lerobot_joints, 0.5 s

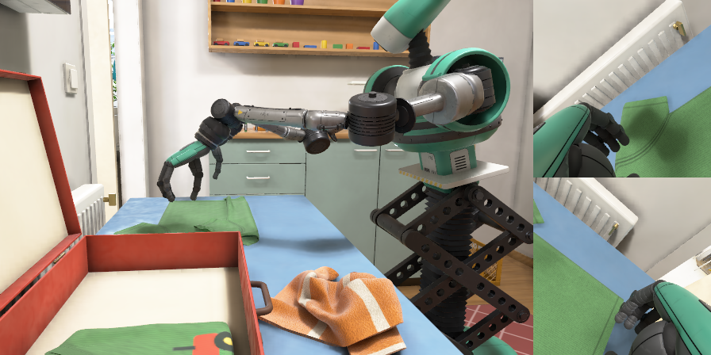R joints 67 24 -41 79 30 -77 30, 704 -160 92, 0 0 -100, 100 1 0, 35, tips 15 22 124, 21 71 125, 4 72 125, -12 72 121, -28 74 109. L joints 89 24 -72 59 50 -62 37, 757 151 95, 1 0 -100, -100 -1 -1, 35, tips 15 -22 125, 21 -72 125, 4 -72 125, -12 -72 121, -28 -74 109. Torso joints 160. Base. Camera 680 1139 304, -12 -98 -17, -99 13 1
{"right_j1.pos": 66.8, "right_j2.pos": 24.4, "right_j3.pos": -40.6, "right_j4.pos": 78.6, "right_j5.pos": 29.5, "right_j6.pos": -76.8, "right_j7.pos": 30.4, "right_grip.pos": 36, "right_thumb_x.pos": 15.1, "right_thumb_y.pos": 22.0, "right_thumb_z.pos": 124.1, "right_index_x.pos": 20.8, "right_index_y.pos": 71.3, "right_index_z.pos": 125.3, "right_middle_x.pos": 4.4, "right_middle_y.pos": 71.8, "right_middle_z.pos": 125.0, "right_ring_x.pos": -12.3, "right_ring_y.pos": 71.6, "right_ring_z.pos": 121.2, "right_little_x.pos": -27.5, "right_little_y.pos": 74.1, "right_little_z.pos": 109.3, "left_j1.pos": 88.8, "left_j2.pos": 24.1, "left_j3.pos": -71.6, "left_j4.pos": 58.7, "left_j5.pos": 50.0, "left_j6.pos": -61.8, "left_j7.pos": 37.4, "left_grip.pos": 36, "left_thumb_x.pos": 15.1, "left_thumb_y.pos": -22.0, "left_thumb_z.pos": 124.7, "left_index_x.pos": 20.8, "left_index_y.pos": -71.6, "left_index_z.pos": 125.5, "left_middle_x.pos": 3.9, "left_middle_y.pos": -71.5, "left_middle_z.pos": 125.1, "left_ring_x.pos": -12.3, "left_ring_y.pos": -71.9, "left_ring_z.pos": 121.3, "left_little_x.pos": -27.8, "left_little_y.pos": -73.8, "left_little_z.pos": 109.2, "t1.pos": 160.0, "forward.pos": 0.0, "left.pos": 0.0, "turn_left.pos": 0.0}

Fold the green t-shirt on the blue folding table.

{"right_j1.pos": 67.9, "right_j2.pos": 22.8, "right_j3.pos": -41.0, "right_j4.pos": 74.5, "right_j5.pos": 29.6, "right_j6.pos": -75.4, "right_j7.pos": 29.3, "right_grip.pos": 36, "right_thumb_x.pos": 15.1, "right_thumb_y.pos": 22.0, "right_thumb_z.pos": 123.9, "right_index_x.pos": 20.8, "right_index_y.pos": 71.3, "right_index_z.pos": 125.3, "right_middle_x.pos": 4.4, "right_middle_y.pos": 71.9, "right_middle_z.pos": 124.9, "right_ring_x.pos": -12.3, "right_ring_y.pos": 71.6, "right_ring_z.pos": 121.2, "right_little_x.pos": -28.1, "right_little_y.pos": 74.3, "right_little_z.pos": 109.2, "left_j1.pos": 88.9, "left_j2.pos": 21.3, "left_j3.pos": -71.5, "left_j4.pos": 53.1, "left_j5.pos": 50.9, "left_j6.pos": -60.3, "left_j7.pos": 34.8, "left_grip.pos": 36, "left_thumb_x.pos": 14.9, "left_thumb_y.pos": -21.4, "left_thumb_z.pos": 124.7, "left_index_x.pos": 20.8, "left_index_y.pos": -71.9, "left_index_z.pos": 125.3, "left_middle_x.pos": 3.9, "left_middle_y.pos": -71.3, "left_middle_z.pos": 125.0, "left_ring_x.pos": -12.2, "left_ring_y.pos": -71.5, "left_ring_z.pos": 121.2, "left_little_x.pos": -27.6, "left_little_y.pos": -73.8, "left_little_z.pos": 109.0, "t1.pos": 159.9, "forward.pos": 50.2, "left.pos": 1.0, "turn_left.pos": 0.0}
